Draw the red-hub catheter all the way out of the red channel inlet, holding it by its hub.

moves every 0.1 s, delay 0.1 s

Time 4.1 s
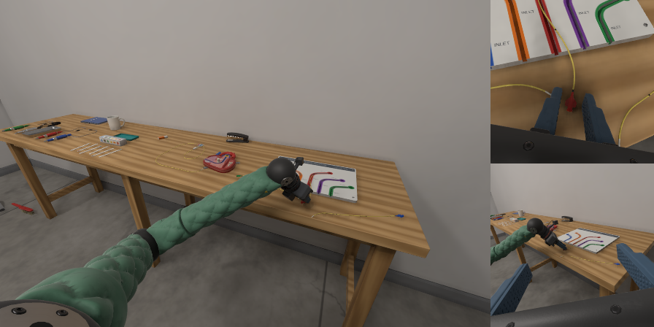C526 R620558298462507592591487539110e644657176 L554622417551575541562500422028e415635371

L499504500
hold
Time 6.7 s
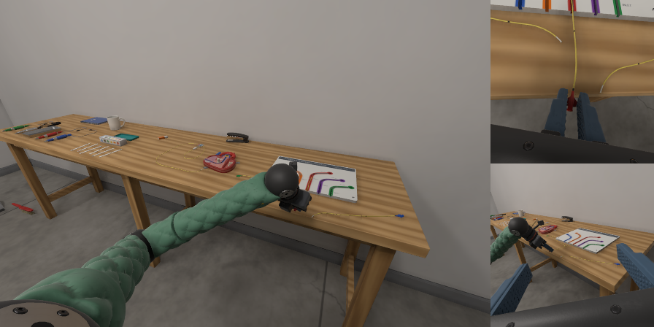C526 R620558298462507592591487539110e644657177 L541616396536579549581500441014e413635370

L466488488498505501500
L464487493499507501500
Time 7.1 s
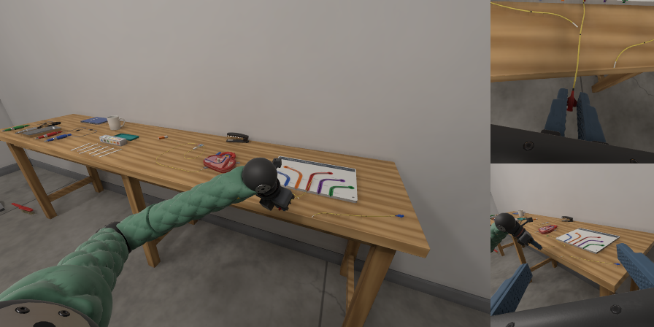C526 R620558298462507592591487539110e644657177 L526611392539581544575500434014e397627369

L454489513500514499500
L455491520501517499500
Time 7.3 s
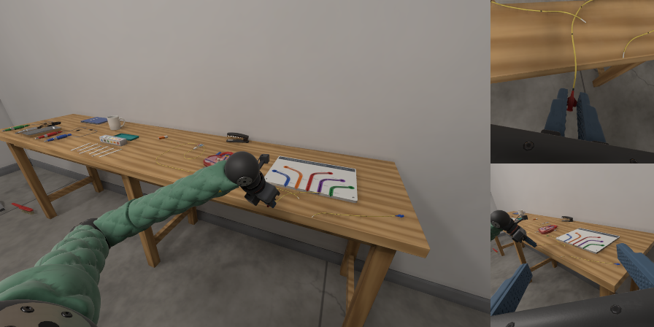C526 R621558298462507592591487539110e644657177 L517608394543581540568500427014e384620366

L461494526501518498500
L468498531501517498500
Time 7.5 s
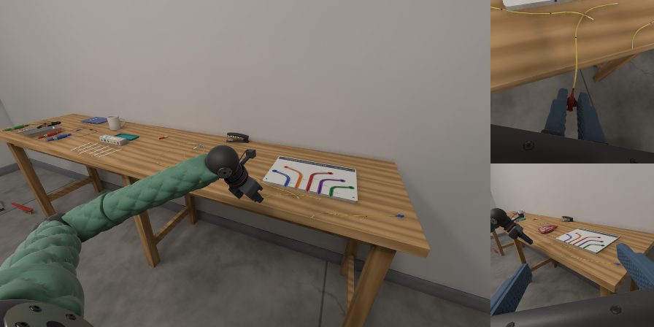C526 R621558298462507592591487539110e645657177 L507607399549580535558500419014e369611360

L472502537502517497500
L476505541502517497500e483488488
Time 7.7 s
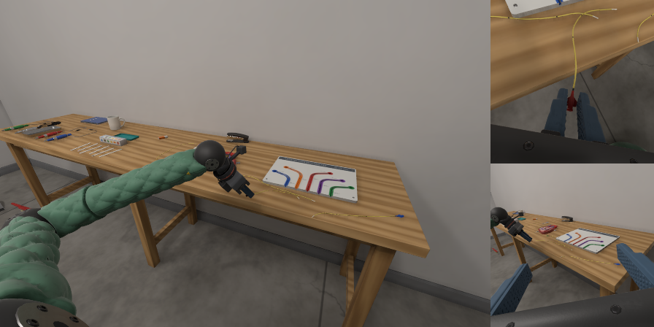C526 R621558299462507592591487539110e645657177 L501607406554579528547500412014e359602355

L482508542501515497500
L488511545501513497500
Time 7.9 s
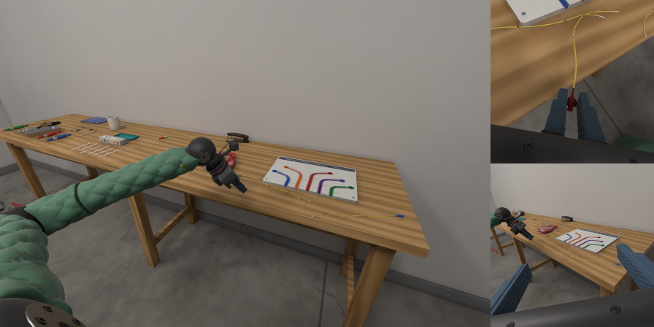C526 R621558299462507592591487539110e645657177 L496609416559578522535500406014e354598351

L493514546502511498500
L496516544501509499500
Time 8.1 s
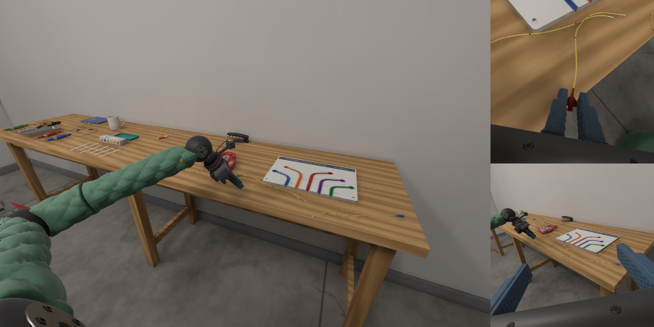C526 R621558299462507592591487539110e645657177 L494612426563576516526499403014e355600351

L500519536501505499500
L502520528501503499500
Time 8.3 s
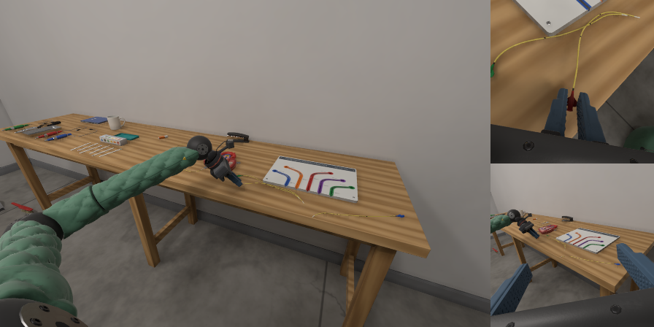C526 R621558299462507592591487539110e645657177 L493616435564575513520499402014e359605353

L501518516
R500499498 L500511507
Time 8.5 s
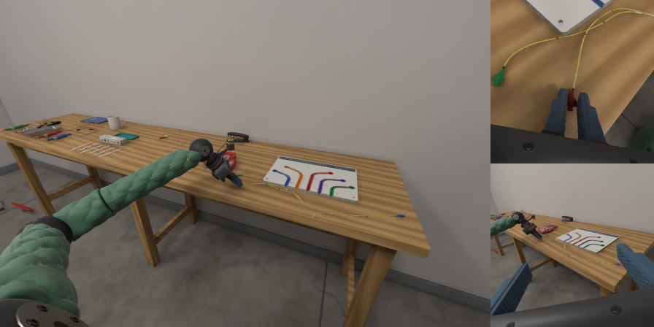C526 R621558298462507592591487539110e645657176 L493621441565575512518499402014e363609355

L500505501
hold
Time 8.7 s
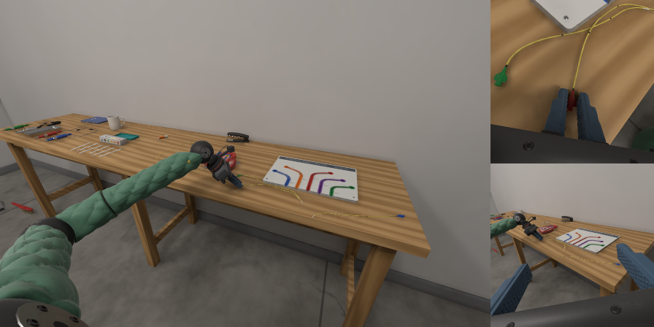C526 R621558298462507592591487539110e645657176 L493623442565575512518500402014e364611355

hold
hold
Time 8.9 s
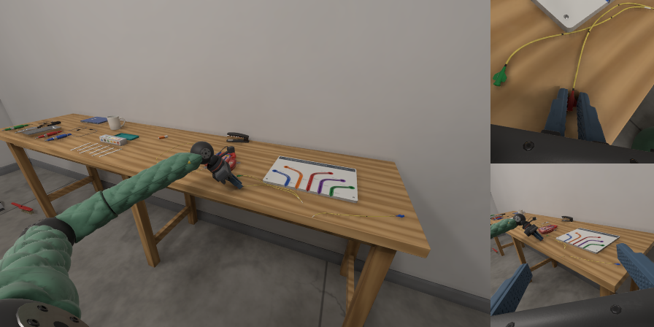C526 R621558298462507592591487539110e645657177 L493623442565575512519500402014e364611355

L500498499
hold
L501498498
L502497498
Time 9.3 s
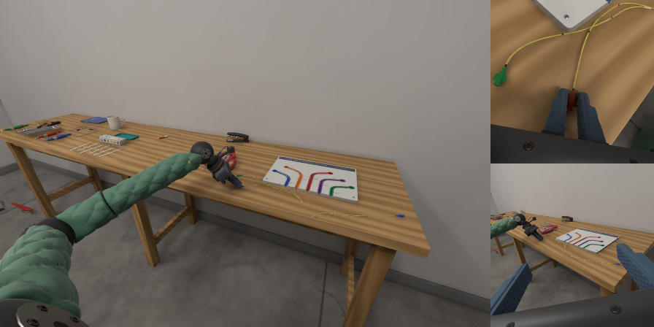C526 R621558298462507592591487539110e645657177 L493623442565575512519500402014e364611355

hold
hold
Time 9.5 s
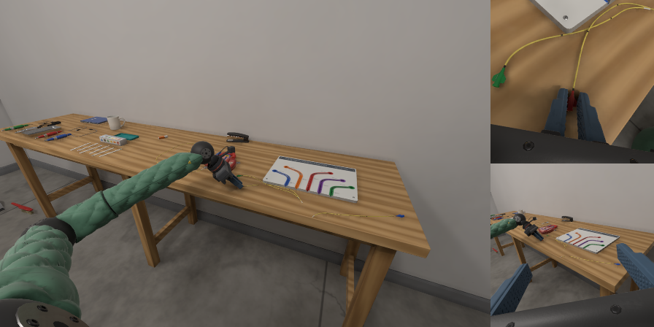C526 R621558298462507592591487539110e645657177 L494623442565575512519500402014e365611355

hold
L500498498500500500519
hold
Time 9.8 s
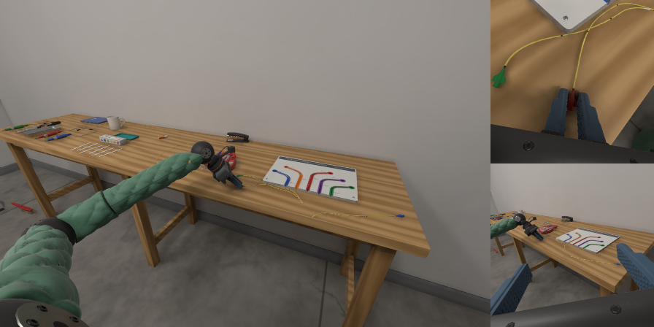C526 R621558298462507592591487539110e645657177 L494623442565575512519500402014e365611355

hold
hold
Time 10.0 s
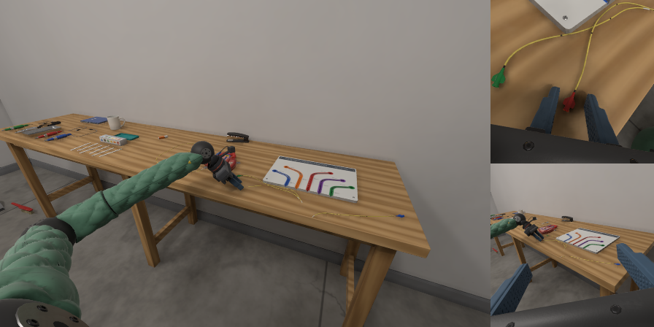C526 R621558298462507592591487539110e645657177 L494623442565575512519500402033e365611355

L499492499
L497480499
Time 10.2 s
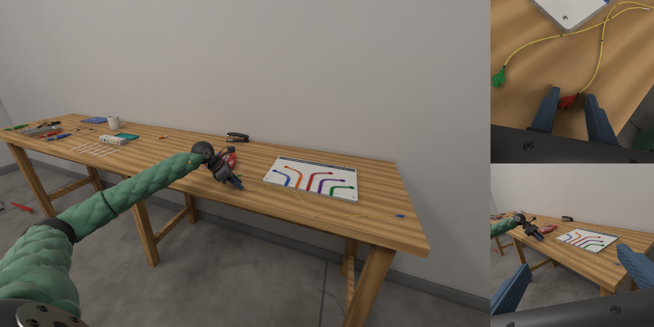C526 R621558298462507592591487539110e645657177 L494623442565575512519500402033e365611355

L492467497
L486459496
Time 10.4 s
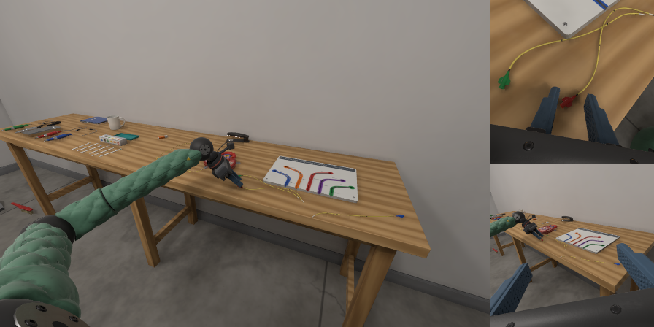C526 R621558298462507592591487539110e645657176 L493618442565575512519500402033e364610356

L480454495
L476456494e489480498
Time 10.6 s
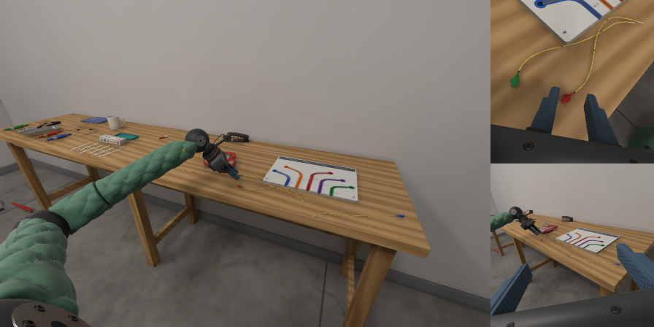C526 R621558298462507592591487539110e645657176 L489609441565575512519500402033e362605356

L476461494e489482497
L480470495
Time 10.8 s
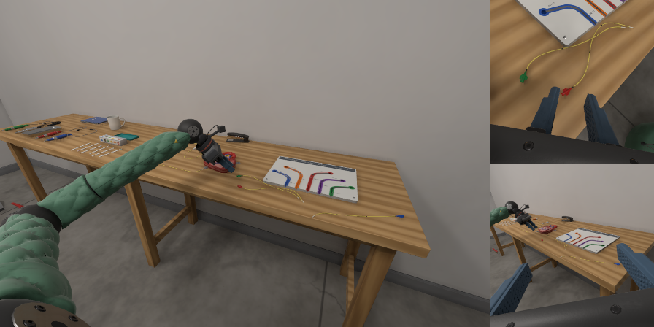C526 R621558298462507592591487539110e645657176 L484600440565575512519500402033e359600355

L488482496
L495490498
